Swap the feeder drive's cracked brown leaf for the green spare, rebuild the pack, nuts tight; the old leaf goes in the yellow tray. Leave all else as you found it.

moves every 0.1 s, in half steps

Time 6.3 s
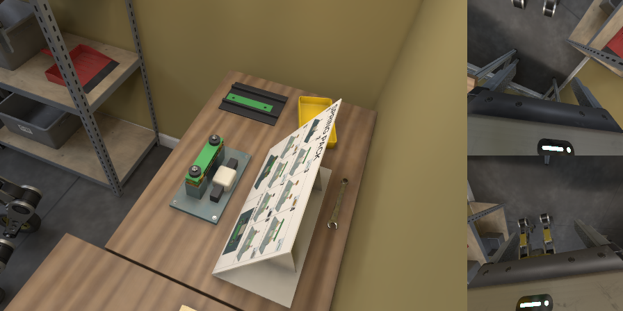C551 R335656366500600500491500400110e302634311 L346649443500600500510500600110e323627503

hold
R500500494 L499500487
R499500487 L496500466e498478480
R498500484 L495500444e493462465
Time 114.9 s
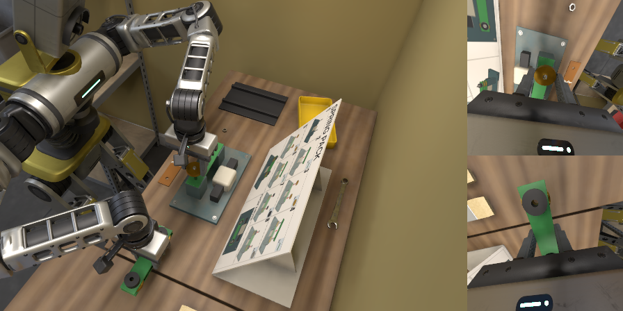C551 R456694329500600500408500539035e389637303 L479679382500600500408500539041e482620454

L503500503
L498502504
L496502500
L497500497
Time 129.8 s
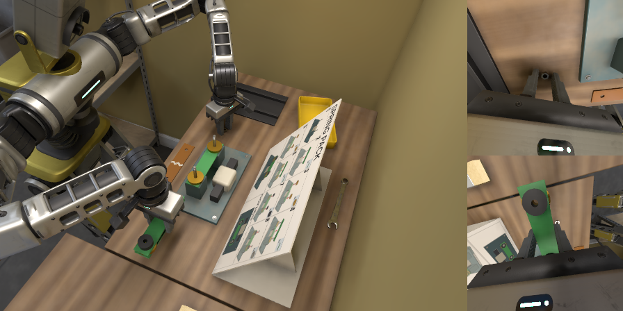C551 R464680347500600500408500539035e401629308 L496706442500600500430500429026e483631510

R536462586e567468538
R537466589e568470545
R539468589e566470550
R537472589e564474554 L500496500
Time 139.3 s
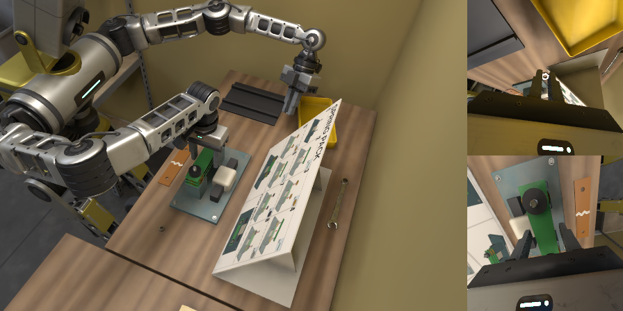C551 R485687395499600497408500539054e439624342 L543685441475587457557477421012e490637492

R498476499
R500452500500500500472
R499426497503494499500
R496410494505486498500
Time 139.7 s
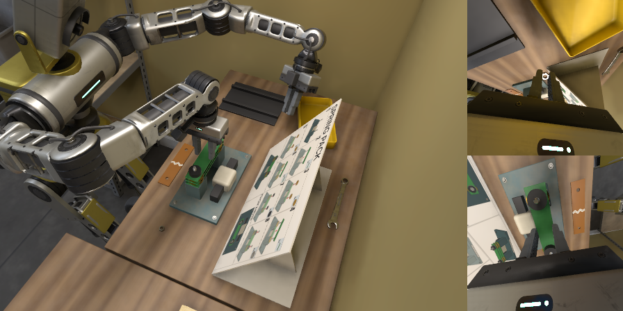C551 R484677395500600498407500538026e438620342 L543685441475587457557477421012e490637492

R490408483504478500500
R483418474502474501500 L496498498
R475444460500472500500 L478490495508498497500e489470526
R468472450500472500500 L454478490516494493500e480452548
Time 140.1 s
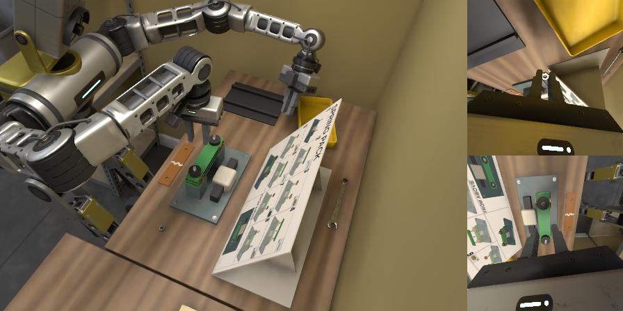C551 R481660390500600500402500520026e432615337 L542684441476588459557479421012e490635494

R466498450500472500500 L431466485522490489500
R471516454500472500500 L415460481527490487500
R472530456499470502500 L408460476529490488500
R472536456499468502500e471522460 L406462466531490489500
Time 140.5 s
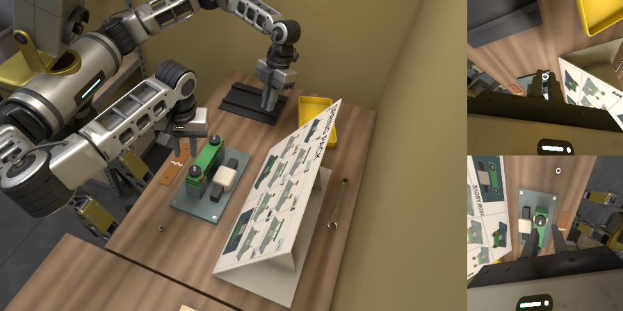C551 R474662379500600500400500498026e425618327 L525676437487596474562487423012e483622504

R473544455500464500500e469524459 L408470456528490490500
R473550455500458500500 L410476444523492492500
R471556454500452500500 L418484432516494493500
R471562454500446500500 L421490425513494494500
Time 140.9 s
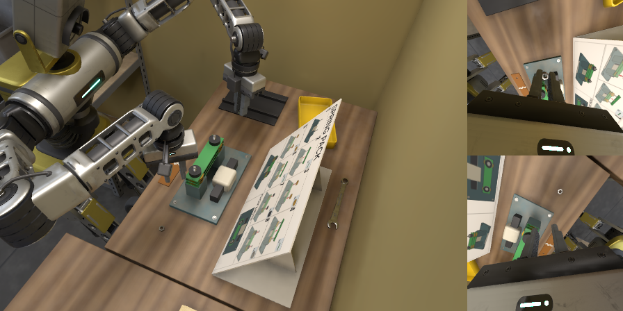C551 R468673369500600500406501467026e418625317 L505671425496599491566496425012e480611497

R471568454499440502500 L426494422513496494500e489460420
R471572454499438502500 L432498427512496496500e486466417
R475564460500444500500 L453510446508496497500
R480554470500450500500 L475520471
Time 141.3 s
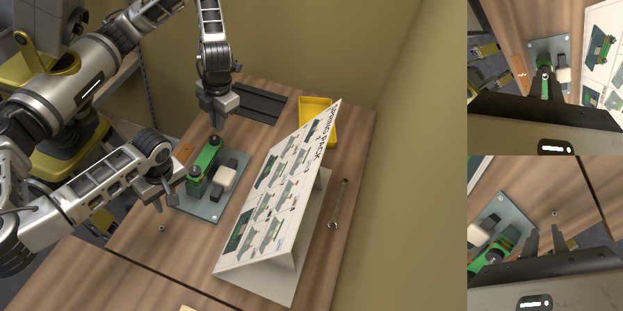C551 R462688360500600500429500430026e410635310 L491671410500600500569500427012e477604480

R485544479500458500500 L489520489500500500500
R490538483500464500500 L497516497
R491532485500470500500
R494528489500476500500
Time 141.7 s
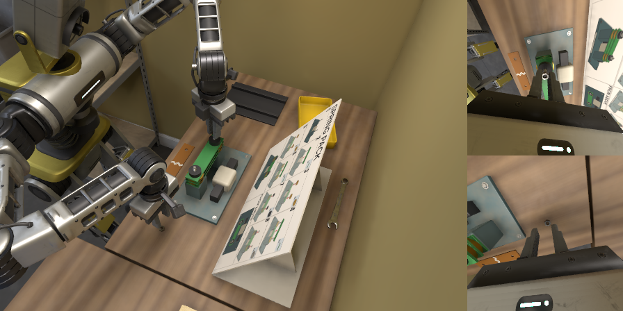C551 R459697355500600500451500413026e406640307 L490674409500600500569500427012e478605479

R496516494500486500500
R498506499
hold
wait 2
L500502500
